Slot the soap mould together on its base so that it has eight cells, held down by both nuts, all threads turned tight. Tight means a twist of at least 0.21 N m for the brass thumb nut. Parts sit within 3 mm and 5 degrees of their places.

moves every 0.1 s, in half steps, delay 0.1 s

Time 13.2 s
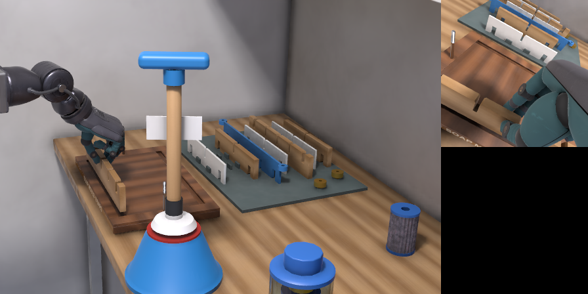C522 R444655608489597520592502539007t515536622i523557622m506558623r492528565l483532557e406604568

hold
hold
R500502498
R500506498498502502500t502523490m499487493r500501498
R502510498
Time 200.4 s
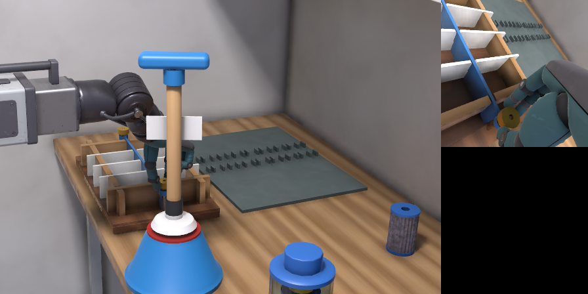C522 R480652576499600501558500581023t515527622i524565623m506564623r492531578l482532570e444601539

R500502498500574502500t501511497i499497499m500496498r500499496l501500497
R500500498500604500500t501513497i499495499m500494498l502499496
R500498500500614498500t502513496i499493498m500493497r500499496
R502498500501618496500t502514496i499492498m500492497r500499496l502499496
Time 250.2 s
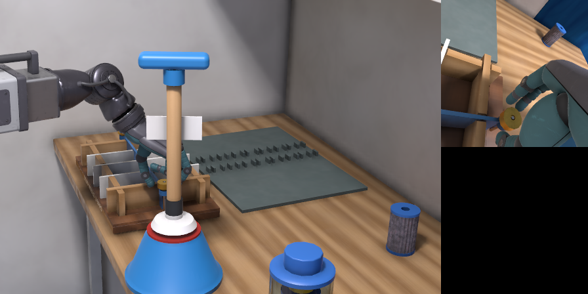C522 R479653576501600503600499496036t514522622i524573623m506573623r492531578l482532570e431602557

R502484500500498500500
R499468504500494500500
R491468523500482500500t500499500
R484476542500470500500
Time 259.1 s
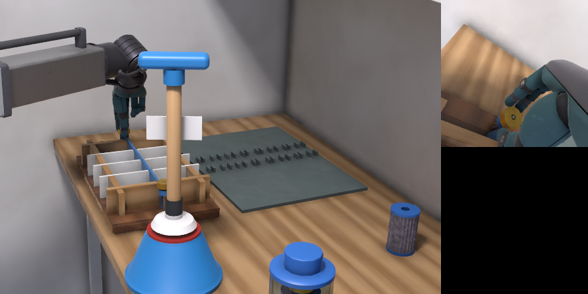C522 R450653649501600500461500592025t515528622i524567623m506568623r492531578l482532570e449602607

Rt500501500i500498500
R502498498500492502500t500509497i499495499m500497499r500500499l500500499
Rt501516494i498492498m500493497r500499496l501500497
Rt501517494i498490498l502499496
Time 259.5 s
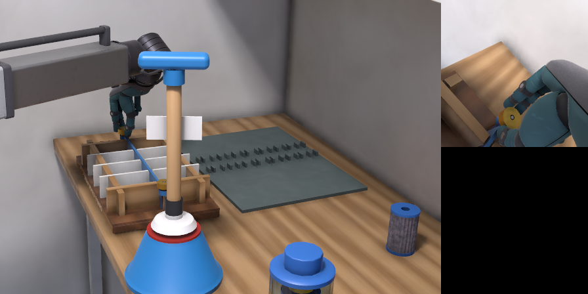C522 R450653649500600501440499580022t516529623i524565623m506566623r492531578l482532570e453602610

Rt501517494i499490498m499492497r500499496l502500496
R500498498r500499496l502500496
Rr500499496l501499496
R500498498r500499496l501499496
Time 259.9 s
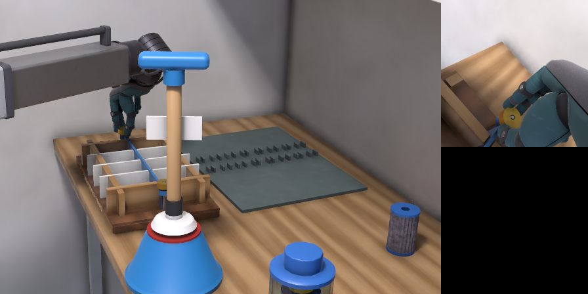C522 R450653649500600501440499580019t515530622i524563623m506565623r492530573l483531564e453602610

Ri498492498r500499496l501499496
Rr500499496l501500497
R500498500r500499496l500500497
Rr500499496
R500498500500512500500
R500498498500536500500t502520493i498490498m501491497r500500497l500501499
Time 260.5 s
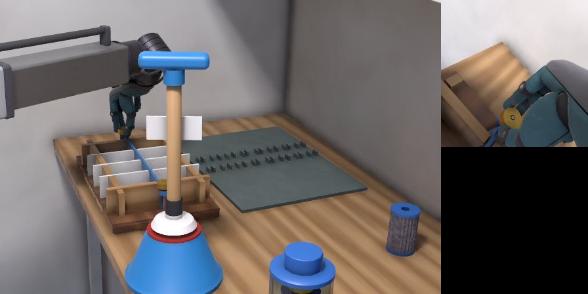C522 R450653649500600500441499580019t515530622i524563623m505565623r492528567l483530558e452602610

R500496498500554500500t502522491i498489497m500490496
R500498500502562500500t504523491m500489496
R502498500502562500500r500501498
R502496500500562500500t508523490l501500500
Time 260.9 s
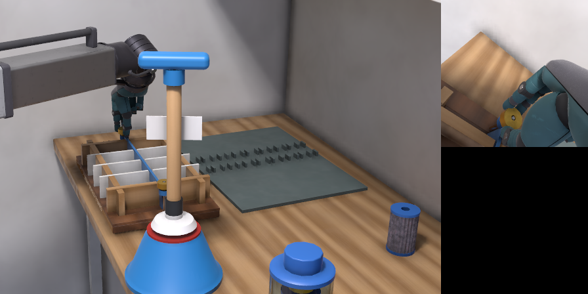C522 R450653649499600500474499597018t511530622i525561623m506565623r492528565l483531557e443602603

R502498500500554498500r500501498
R502496500502540498500t510523491m500488495
R502498498500494500500
hold
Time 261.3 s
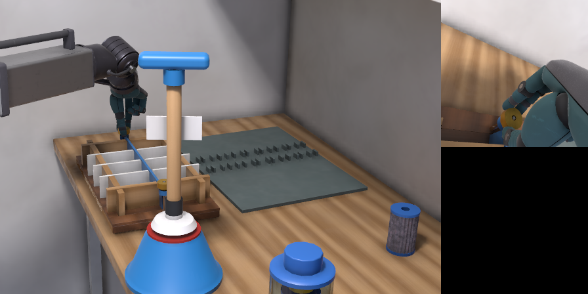C522 R449653649500600501505499600018t510530621i525561623m506565623r493529564l483531557e436602601

Rt511523491i497490497
hold
hold
Rt508519493i498491498m499491496
Rt503508498i499497499m500496499
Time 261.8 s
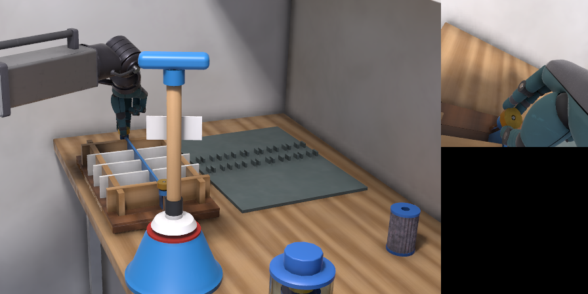C522 R450653649499600500497500600018t512530622i525562623m507565623r493529564l483531556e438602602

Rt500499500i500501500m500501500r500500501
Rr500500501
Rt501499500i500501500m500501500r500500499
Ri500501500r500500499
Rt501498500i500502500m500502500
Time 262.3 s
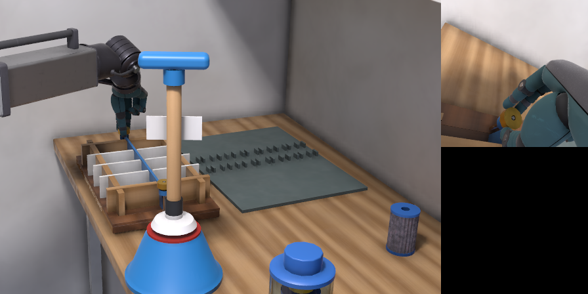C522 R450653649499600500497500600023t512528622i525564623m506567623r493529565l483531557e438602602

Rt501493500i499507500m500507500r500500503l500500502
Rt502493500i499508500r499500503l499500508
Rt502497500i499505500m500504500r499501509l499500506
Rt502500500m500499500l499501509
hold
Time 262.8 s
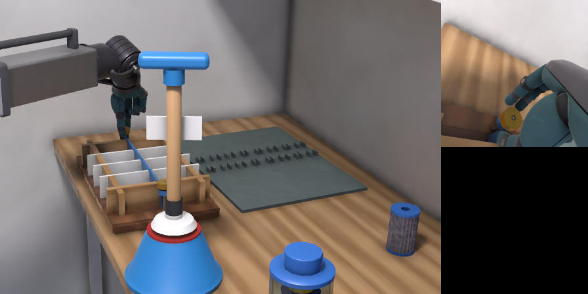C522 R450653649499600500497500600036t514522622i524572623m506574623r492529571l482531563e438602602

R502500498500504500500t501501500r499502505l500501506
R502500498500540500500r500501503
R502500498500582500500r500501502
R500498498500608500500l500501502
